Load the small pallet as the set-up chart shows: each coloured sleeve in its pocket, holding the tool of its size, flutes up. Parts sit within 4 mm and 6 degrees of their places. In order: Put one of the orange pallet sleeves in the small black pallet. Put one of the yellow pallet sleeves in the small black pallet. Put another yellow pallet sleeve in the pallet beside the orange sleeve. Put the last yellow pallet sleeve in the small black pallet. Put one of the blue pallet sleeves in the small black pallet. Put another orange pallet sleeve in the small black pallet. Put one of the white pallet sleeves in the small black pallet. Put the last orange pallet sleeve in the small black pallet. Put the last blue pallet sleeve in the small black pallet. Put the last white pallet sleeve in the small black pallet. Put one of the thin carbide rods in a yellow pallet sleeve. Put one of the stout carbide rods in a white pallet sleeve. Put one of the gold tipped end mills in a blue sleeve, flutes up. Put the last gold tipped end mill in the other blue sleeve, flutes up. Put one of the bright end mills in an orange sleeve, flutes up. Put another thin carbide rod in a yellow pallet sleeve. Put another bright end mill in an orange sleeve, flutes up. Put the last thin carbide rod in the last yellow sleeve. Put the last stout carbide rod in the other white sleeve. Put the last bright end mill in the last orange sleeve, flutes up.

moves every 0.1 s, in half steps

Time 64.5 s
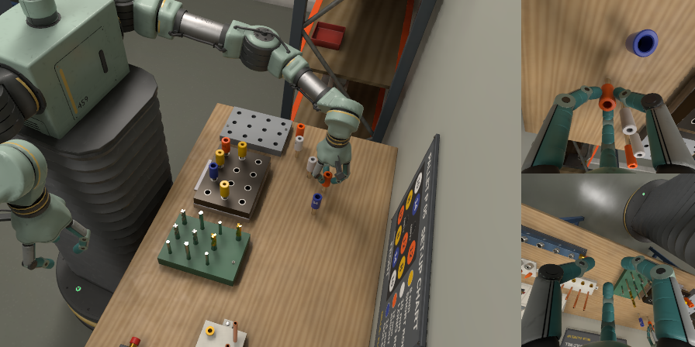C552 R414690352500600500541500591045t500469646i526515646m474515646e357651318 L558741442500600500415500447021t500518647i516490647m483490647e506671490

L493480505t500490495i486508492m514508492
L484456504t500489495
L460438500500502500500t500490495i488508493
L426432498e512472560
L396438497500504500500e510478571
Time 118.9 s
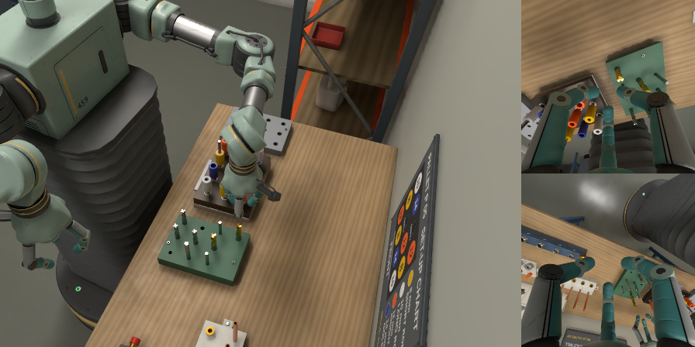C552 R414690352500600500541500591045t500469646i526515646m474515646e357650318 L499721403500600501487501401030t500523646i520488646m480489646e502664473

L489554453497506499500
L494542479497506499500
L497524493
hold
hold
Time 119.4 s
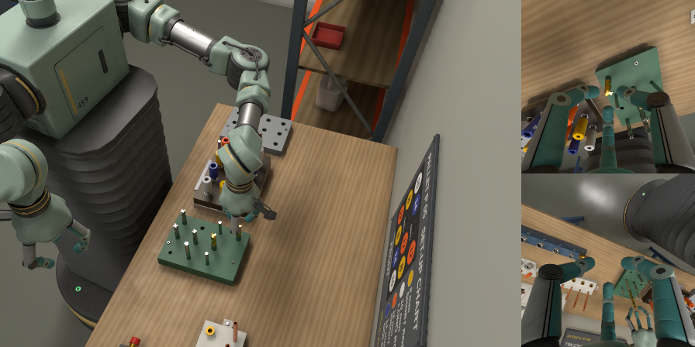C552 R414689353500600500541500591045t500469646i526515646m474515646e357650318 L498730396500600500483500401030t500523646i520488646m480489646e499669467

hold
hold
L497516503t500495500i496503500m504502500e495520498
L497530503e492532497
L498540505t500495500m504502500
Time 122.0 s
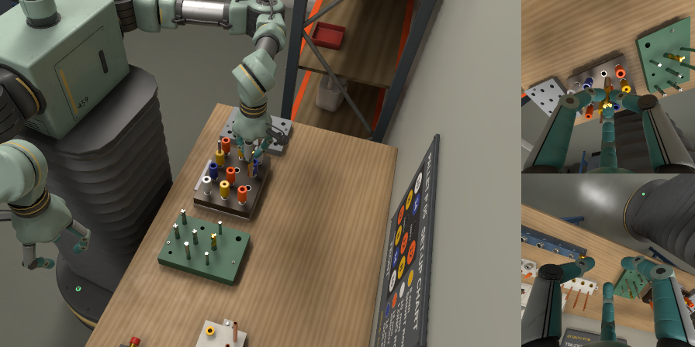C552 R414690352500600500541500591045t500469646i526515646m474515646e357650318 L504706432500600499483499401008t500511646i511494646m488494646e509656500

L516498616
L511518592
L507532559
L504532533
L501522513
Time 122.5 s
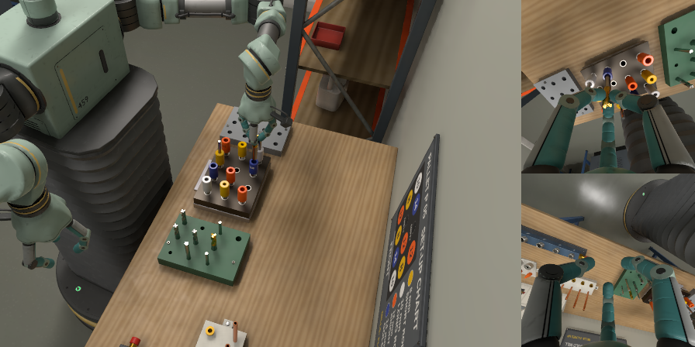C552 R414690353500600500541500591045t500469646i526515646m474515646e357651318 L506709447500600500483500401008t500511646i511494646m488494646e509657517

hold
L499502503
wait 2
L499498503
L497502503
L497504503
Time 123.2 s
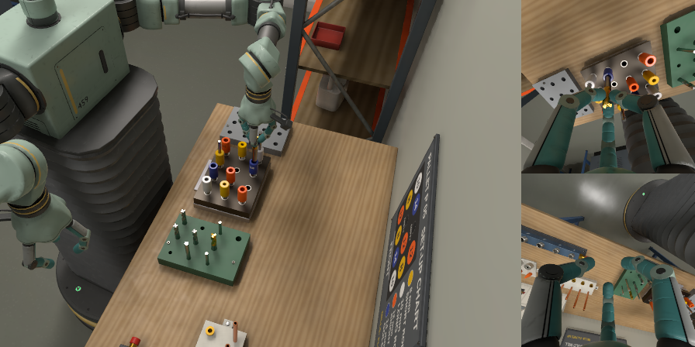C552 R414690352500600500541500591045t500469646i526515646m474515646e357651318 L506711447500600500483500401008t500511646i511494646m488494646e509659517

L497506503
L499508503
L499510503
L499510503
L499512503
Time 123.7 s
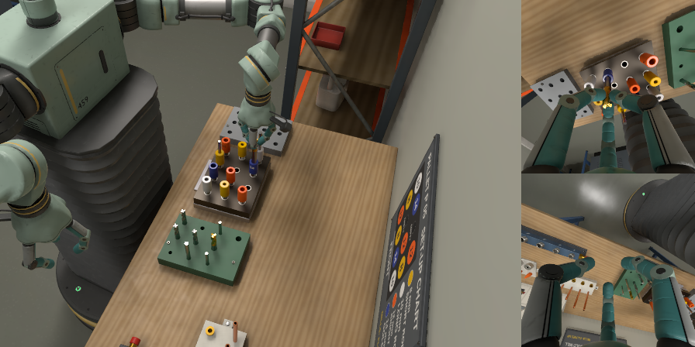C552 R414690352500600500541500591045t500469646i526515646m474515646e357651318 L506713447500600500483500401008t500511646i511494646m488494646e508660517

L498512501
L498512501
L498512501
L500512500i486506492m514505492
L501512502
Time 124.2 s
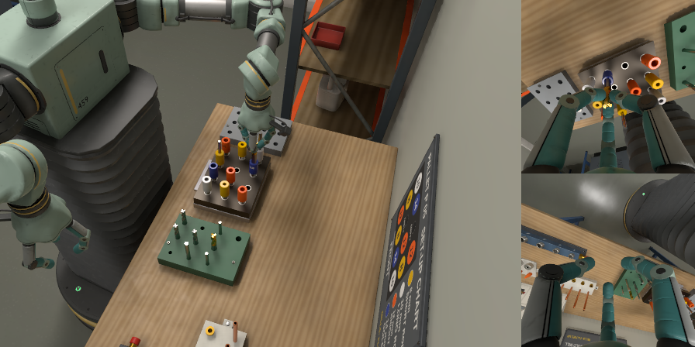C552 R414690352500600500541500591045t500469646i526515646m474515646e357651318 L506716447500600500483500401008t500511646i511494646m489494646e508662517

L499512503
L499512503
L497512503
L499512503
L499512503
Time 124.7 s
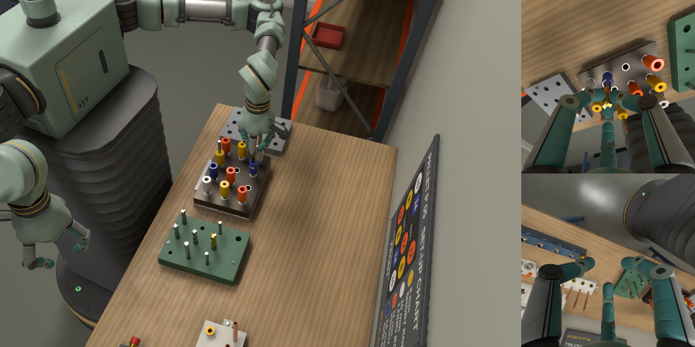C552 R414690352500600500541500591045t500469646i526515646m474515646e357651318 L506719447500600500483500401008t500510646i511494646m489493646e508664517

L499512503
L499512503
L499508503
L499504503
hold
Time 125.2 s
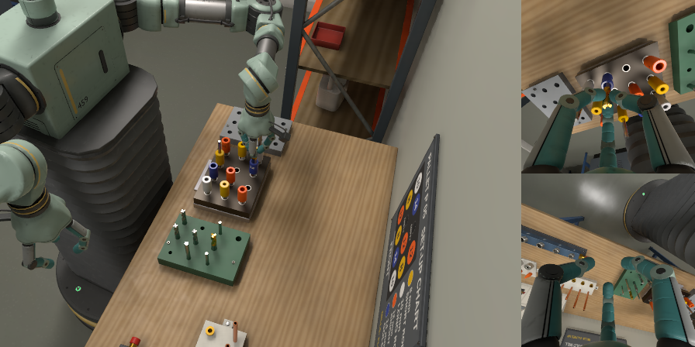C552 R414690352500600500541500591045t500469646i526515646m474515646e357651318 L506721447500600500483500401008t500510646i511494646m489493646e508665517

hold
Lt500494497i489505494m510505494
L499494503t500498499i496502498m504502498
L499472503500502500500t500501500i501500500m499500500
L495448498500504500500t500502500i502499500m498499500
L486436473500510500500t500503500i503498500m498498500e505468468
L472440444500516500500t500504500i503498500m497498500
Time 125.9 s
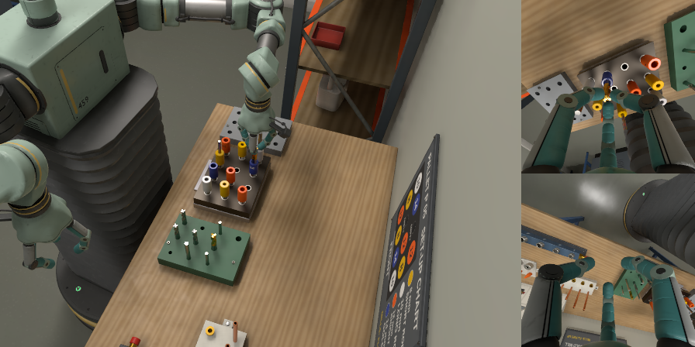C552 R415690353500600500541500591045t500469646i526515646m474515646e357650318 L506716446500600500481500402013t500513646i513493646m486492646e509661516

L459466409500522500500t500510500i507496500m494496500
L449490382500524500500
L443512367500526500500t500507500
L441522362500526500500t500503501m498499501
L439526363500526500500
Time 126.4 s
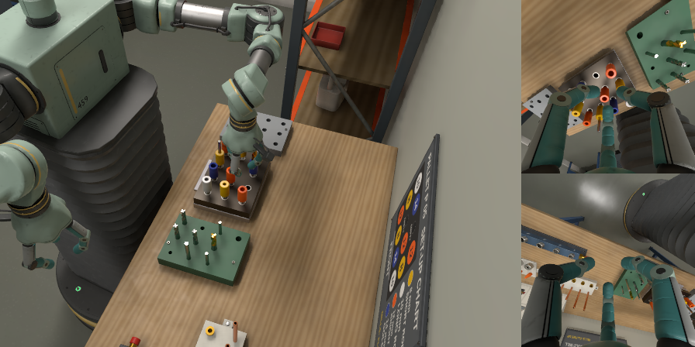C552 R414690352500600500541500591045t500469646i526515646m474515646e357650318 L498713426500600500467500405029t500523646i520489646m481489646e508660493

L438530365500524500500e462522360
L438534365497524499500
L442540370497524499500
L448552385497524499500
L458562407497524499500
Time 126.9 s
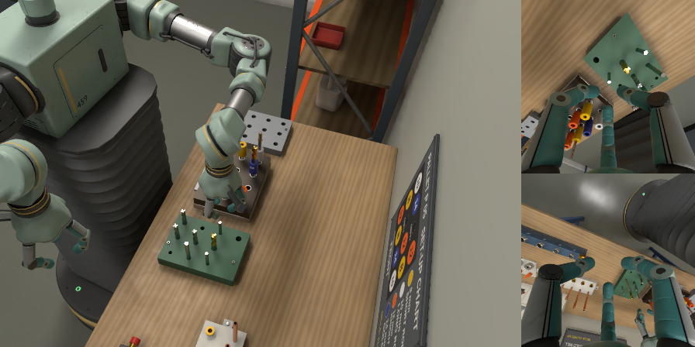C552 R414690352500600500541500591045t500469646i526515646m474515646e357650318 L486721397500600501451501413030t500523647i520489646m480488647e499663466

L471558440497524499500
L484548470497524499500
L494528489498518501500
hold
hold
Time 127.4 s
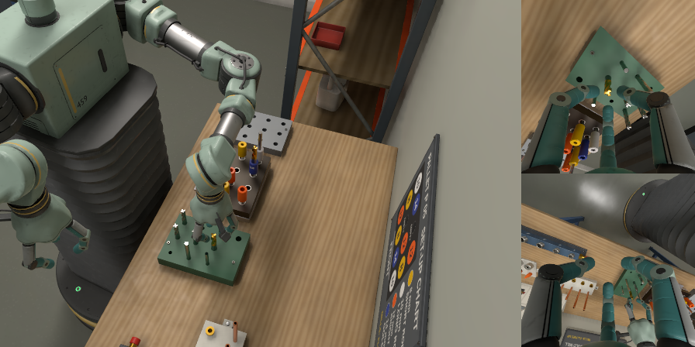C552 R414690353500600500541500591045t500469646i526515646m474515646e357650318 L482730389500600500439500421030t500523647i520489646m480488647e494668459

hold
L499498503
hold
L499506503t500495500i496502500m505503500
L499522503
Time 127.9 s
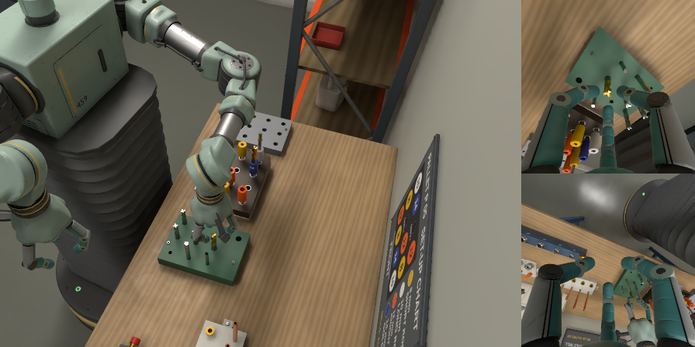C552 R414690352500600500541500591045t500469646i526515646m474515646e357650318 L482730389500600500439500421029t500523647i520489646m481489647e494668459

L499532503t500495500m505503500
L499534503t500495500i496502500m505503500
L499526503t500495500i496502500m505503500
L499518503t500495500i496502500m505503500
Lt500495500i496502500m505503499
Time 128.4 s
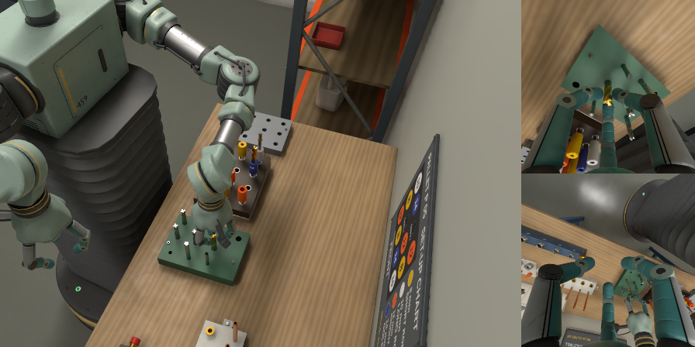C552 R414690352500600500541500591045t500469646i526515646m474515646e357650318 L482736389500600500439500421013t500514647i514492646m488493647e494672458

Lt500495500i496502500m506503499
Lt500499500i499500500m502502499
Lt500495497i494503497m507505496
L499498503t500491495i489507493m512508492
L499494503t500489493i486508491m515509490
L499476503t500489494m514508491e500494496
